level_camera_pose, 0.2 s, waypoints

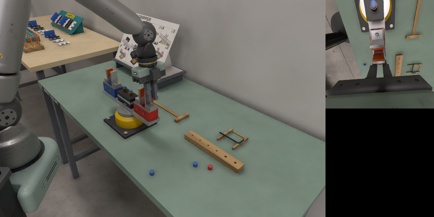R -37 440 774, 9 99 -10, 76 0 66, 15. Base. Camera 1433, 0 53 85, 100 0 0
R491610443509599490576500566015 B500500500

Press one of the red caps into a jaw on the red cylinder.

R491612443509599490576500566000
